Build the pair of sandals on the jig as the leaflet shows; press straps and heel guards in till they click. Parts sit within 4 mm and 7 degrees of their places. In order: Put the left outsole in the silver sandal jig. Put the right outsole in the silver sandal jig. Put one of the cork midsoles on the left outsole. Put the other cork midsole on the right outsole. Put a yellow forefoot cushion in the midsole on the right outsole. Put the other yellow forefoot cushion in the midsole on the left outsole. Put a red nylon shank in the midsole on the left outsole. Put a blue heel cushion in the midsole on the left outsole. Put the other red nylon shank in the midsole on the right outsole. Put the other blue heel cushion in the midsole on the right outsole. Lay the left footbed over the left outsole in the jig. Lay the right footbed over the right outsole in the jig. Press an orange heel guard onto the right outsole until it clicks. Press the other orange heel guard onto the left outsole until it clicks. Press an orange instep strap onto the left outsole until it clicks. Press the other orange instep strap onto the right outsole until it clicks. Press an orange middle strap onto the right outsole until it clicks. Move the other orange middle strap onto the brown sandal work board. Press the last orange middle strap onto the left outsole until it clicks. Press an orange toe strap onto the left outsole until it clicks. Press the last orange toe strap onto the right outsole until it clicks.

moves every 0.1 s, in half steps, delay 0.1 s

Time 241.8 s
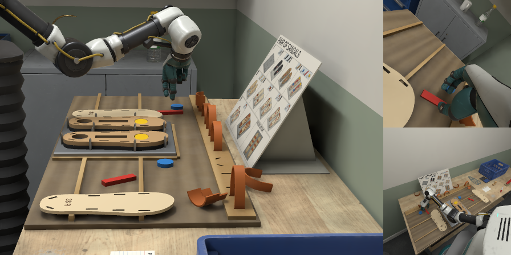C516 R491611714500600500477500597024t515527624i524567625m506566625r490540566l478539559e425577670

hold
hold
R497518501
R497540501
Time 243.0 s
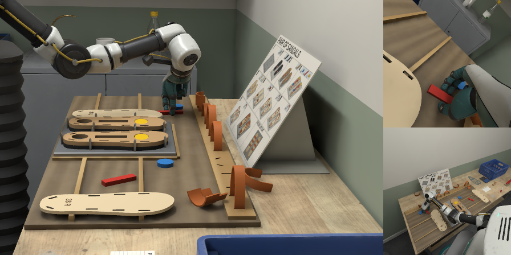C516 R491623714500600501477499597024t514527624i524567625m506566625r490540566l478539559e424578669

R497500501
Rt501506500i500495500m500496500
Rt501507499i500495500m500496500
Rt500507499i500495500m500496500
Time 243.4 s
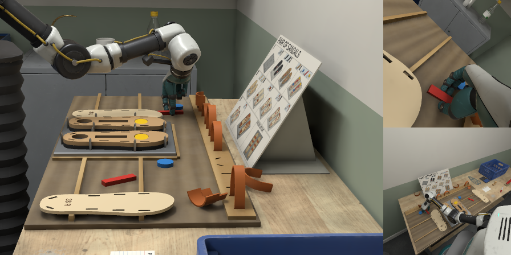C516 R491623713500600500477500597019t515528625i524562625m506562625r490540566l478539559e424578670

Rt500508499i500495500m500496500
Rt500503499i499499500m501500500
Rt501509498i499497499m500498499
Rt502515496i499495498m500496498r500500497l501501498
Rt502519494i499493497m500494497
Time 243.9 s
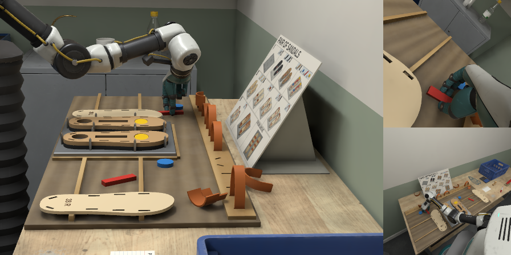C516 R491623713500600500477500597016t515528625i524559626m506560625r490540566l478539559e424578670

Rr500500497l501501497
Rm500494498r500500497
Ri498493498r500500497l500500498
Rt502517495r500500497l500500498
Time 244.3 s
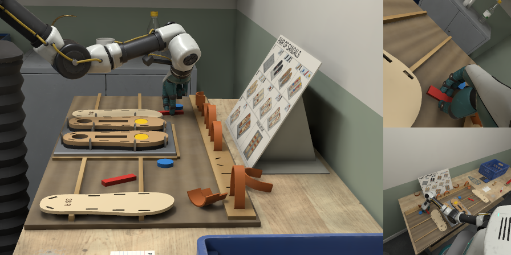C516 R491623713500600500477500597013t515530625i524558625m507559625r490540562l479540556e424578670

Rr500500497l500500498
R496496503
R495480502m499493497r500501498l500501498
R491458496
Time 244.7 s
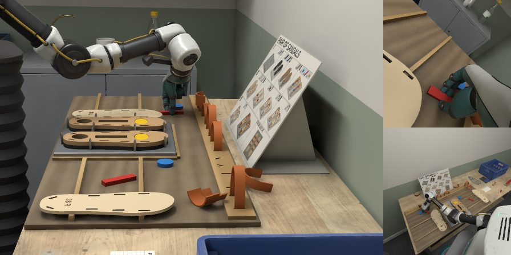C516 R491623714500600500477500597013t515531624i523559626m507559625r490540559l479540554e424578670

R477440474501502498500
R461434448500504500500i499492497r499501498l500501498
R443444424500506500500
R435456413500508500500
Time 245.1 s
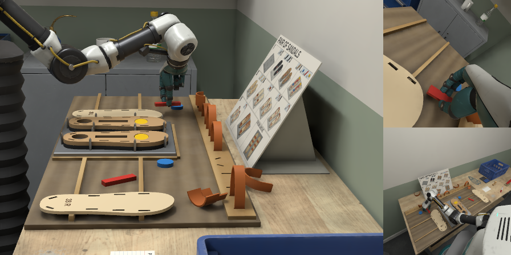C516 R487614709500600501478499598013t515531624i523559626m506559625r490541557l478541552e421582666

R430470405499508502500r500502499
R430478405499508502500
R429484404499510502500
R427490403499510502500
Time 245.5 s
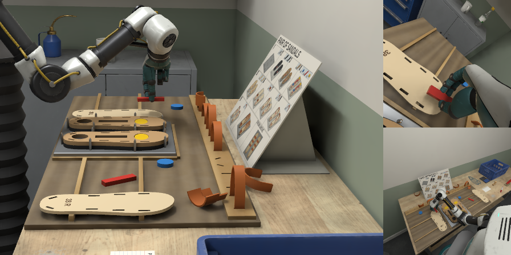C516 R475608691501600501483500599013t515531624i524559625m506559625r490543556l478542551e413591647

R427494403499508502500
R428500406501508503500
R433508413501508503500
R441514423501508503500
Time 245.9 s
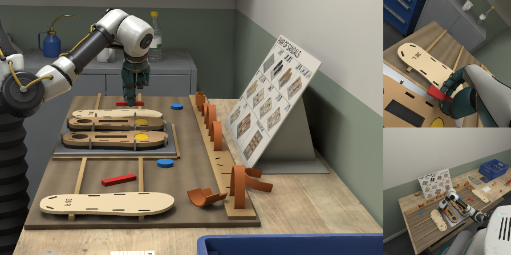C516 R462607673501600500489500599013t515531624i524559625m506559625r490543556l478542551e404589614

R457520446
R474524470
R489518490
hold
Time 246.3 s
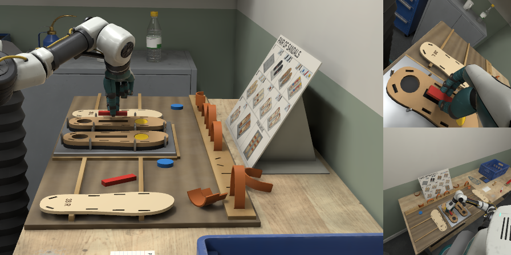C516 R453611661500600501493499600013t515531624i524559625m506559625r490543556l478542551e397573588

hold
hold
hold
hold
hold
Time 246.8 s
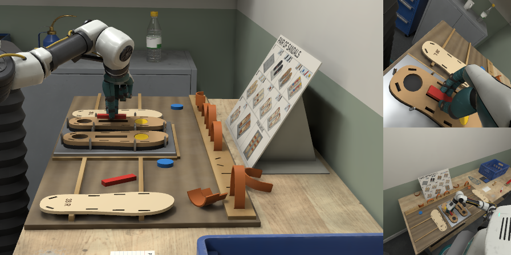C516 R453612660500600501493499600013t515531624i524559625m506559625r490543556l478542551e396572587

R501498503
R503500504
hold
hold
hold
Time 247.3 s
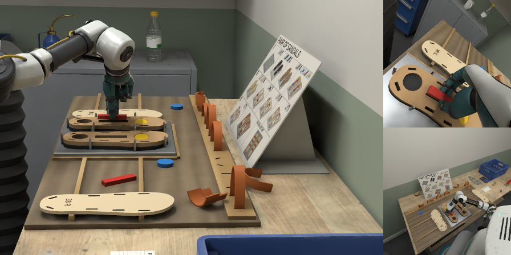C516 R453612660500600501493499600013t515531624i524559625m506559625r490543556l478542551e396573587

R502506505t501516496
R504514506500502500500t501512497i499494498m499494497
Rt500504499i500498499m500498499
Rt500499500i500501500m500501500
Rt500497500i500503500m500504500
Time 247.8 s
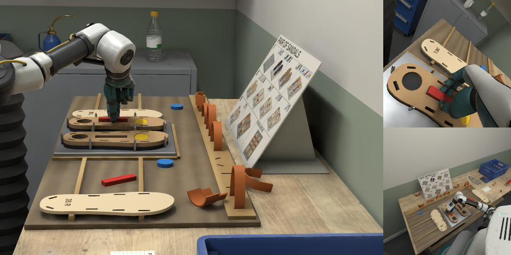C516 R454614661500600501494499600014t515530625i524559625m506559625r490543556l478542551e395576590

Rt500495500i500505500m500505500
Ri500507500m500506500r500498504l500499504
Rt500495500i500505500m500504500l500499503
Ri500502500r500498507l501498506
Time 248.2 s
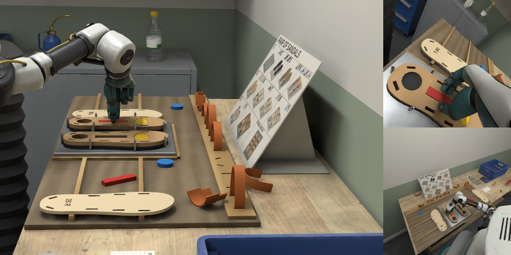C516 R454614661500600501494499600022t515527625i524564625m506565625r490543556l478541551e395576590

Rl500500503
Rr500500504l500500503
Rt501499500r500500502l500500502
Rr500500502
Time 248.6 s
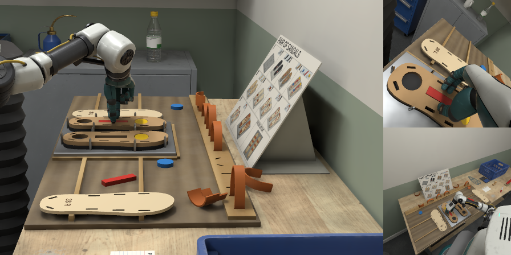C516 R454614661500600501494499600027t515525624i524566625m506567625r490541563l478540557e395576590

Rr500500502
Rt501500500l501500501
R505490513t501489499i500510500m500510500
R517478530t501487499
R531472555t500492500l500499501
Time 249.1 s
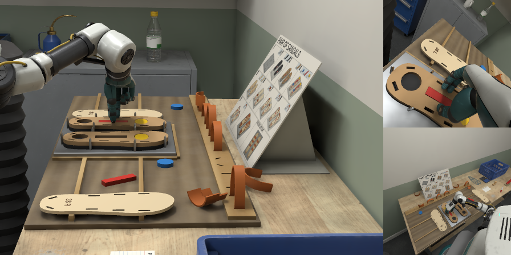C516 R454613662500600501494499600036t516520624i524571626m506571625r490541566l479540559e396577590

R546474575498502499500t499499501
R555478593t499503501
R562480603
R563484605
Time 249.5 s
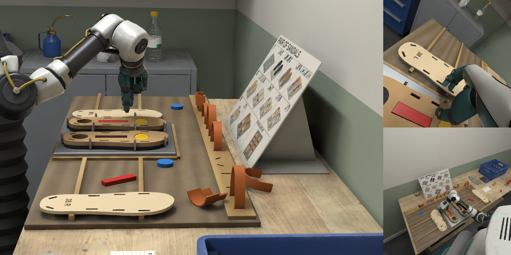C516 R463609676500600501495499600045t515516625i524576625m506577625r490541566l479539560e402591616

R564486608
R562488607
R562490607
R564494608499502497500
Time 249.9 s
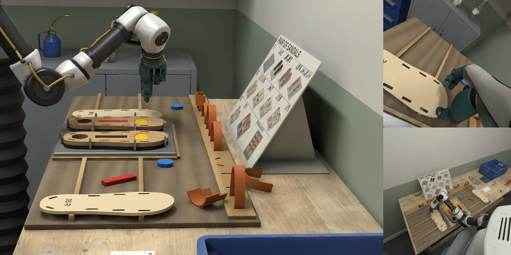C516 R475607697499600500494500600045t515517625i524576625m506577625r490541566l479539560e411592649

R564498606
R563500605
R564506604
R557510594
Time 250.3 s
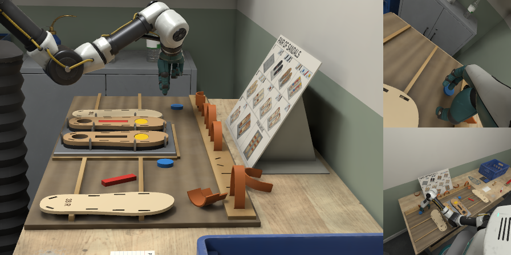C516 R488607717499600500495500600045t515517625i524576625m506577625r490541566l479539560e419582670

R543518572
R528518544
R513514519
R505504504
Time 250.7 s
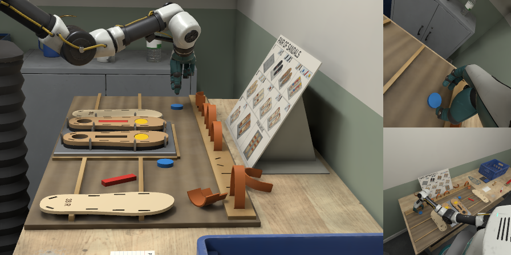C516 R495611730499600499495501600045t515517625i524576625m506577625r490541566l479539560e425571680

hold
hold
hold
hold
R497518501500502500500
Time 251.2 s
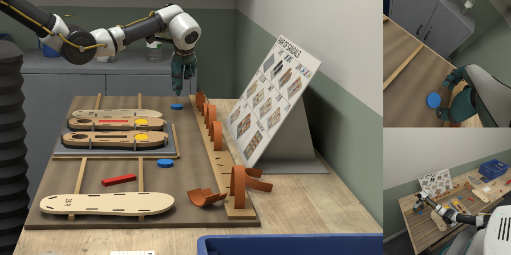C516 R496611730500600500495500600045t515517625i524576625m506577625r490541566l479539560e426570681

R496540500
R496552500
R497546501
R497536501
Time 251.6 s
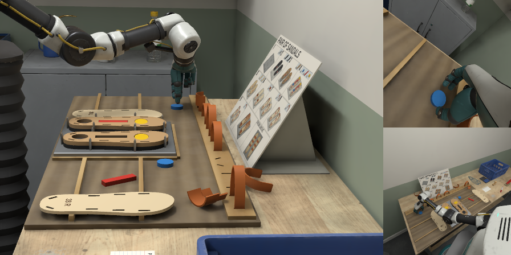C516 R496619730500600500496500600045t515517625i524576625m506577625r490541566l479539560e425571680

R496528500
hold
R496504500
Rt500506500i500494500m500494500
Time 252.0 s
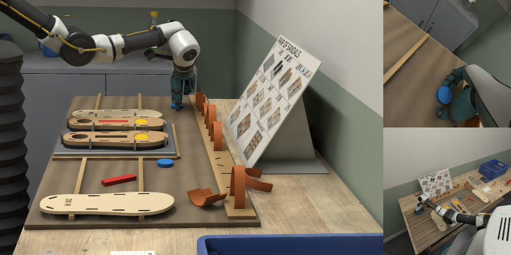C516 R496623730500600500496500600045t515517625i524576625m506577625r490541566l479539560e425571680

Rt500503500i500499500m500499500
Rt501509498i499496499m500497499r500500499l500500499
Rt501515497i499493498m500495498r500500497l501500497
Rt501517497i499492499m500493499
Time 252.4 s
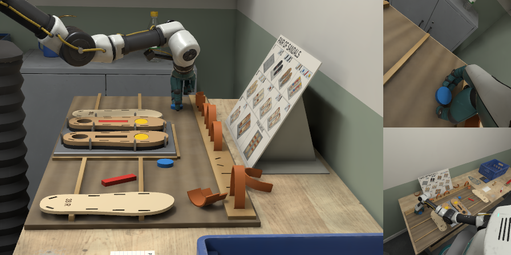C516 R495623730500600500496500600038t515521624i524574625m506574625r490541565l478539559e425571680

Rr500500497l501501497
Ri499493499m500494499r500500497l501501497
R498500499t501511498i499492499m500493498
Rr500500497l500500498
